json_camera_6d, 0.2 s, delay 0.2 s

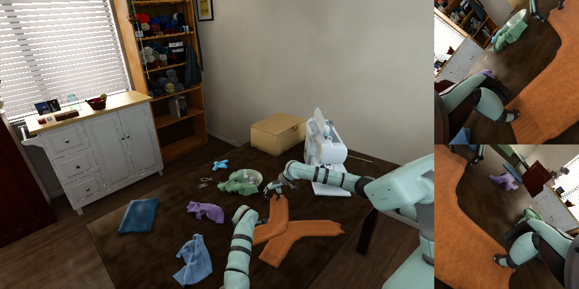R 279 270 1198, 8 88 47, -96 -5 27, 30, tips 13 18 104, 18 61 105, 4 61 105. L 96 377 1026, 9 88 47, 36 41 -84, 30, tips 13 -18 104, 18 -60 105, 4 -61 105. Base. Camera 845, -8 -88 -47
{"right": {"position": [0.279, 0.270, 1.198], "rotation": [-0.266, 0.470, -0.841, -0.960, -0.054, 0.274], "gripper": 0.030, "thumb": [0.013, 0.018, 0.104], "index": [0.018, 0.061, 0.105], "middle": [0.004, 0.061, 0.105]}, "left": {"position": [0.096, 0.377, 1.026], "rotation": [0.928, -0.243, 0.284, 0.363, 0.408, -0.838], "gripper": 0.030, "thumb": [0.013, -0.018, 0.104], "index": [0.018, -0.060, 0.105], "middle": [0.004, -0.061, 0.105]}, "base": [0.000, 0.000, 0.000]}

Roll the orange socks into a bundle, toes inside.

{"right": {"position": [0.279, 0.274, 1.200], "rotation": [-0.266, 0.471, -0.841, -0.960, -0.054, 0.274], "gripper": 0.030, "thumb": [0.013, 0.018, 0.104], "index": [0.018, 0.061, 0.105], "middle": [0.004, 0.061, 0.105]}, "left": {"position": [0.096, 0.379, 1.027], "rotation": [0.927, -0.243, 0.284, 0.364, 0.408, -0.837], "gripper": 0.030, "thumb": [0.013, -0.018, 0.104], "index": [0.018, -0.061, 0.105], "middle": [0.004, -0.061, 0.105]}, "base": [0.000, 0.000, 0.000]}
